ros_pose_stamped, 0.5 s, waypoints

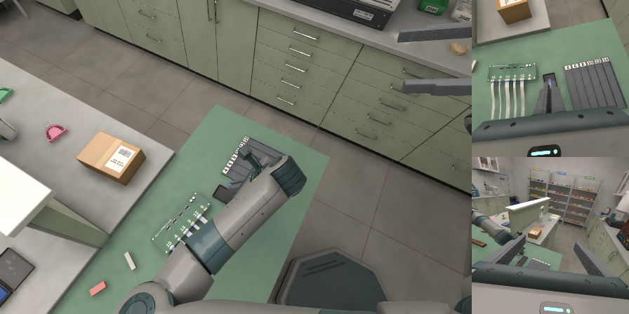R 502 76 491, 47 84 -29, 87 -48 2, 128. L 479 419 115, 35 31 -88, 66 -75 0, 6. Camera 217 501 816, 45 -15 -88, -27 -96 3
right_pose: {position: {x: 0.5020, y: 0.0761, z: 0.4905}, orientation: {x: -0.689, y: -0.412, z: -0.518, w: 0.297}}
right_gripper: {position: 0.1280}
left_pose: {position: {x: 0.4787, y: 0.4186, z: 0.1150}, orientation: {x: -0.908, y: -0.343, z: -0.226, w: 0.085}}
left_gripper: {position: 0.0060}

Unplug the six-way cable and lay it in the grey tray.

right_pose: {position: {x: 0.5012, y: 0.0755, z: 0.4909}, orientation: {x: -0.688, y: -0.413, z: -0.518, w: 0.297}}
left_pose: {position: {x: 0.5460, y: 0.3446, z: 0.1012}, orientation: {x: -0.895, y: -0.371, z: -0.230, w: 0.096}}
left_gripper: {position: 0.0000}
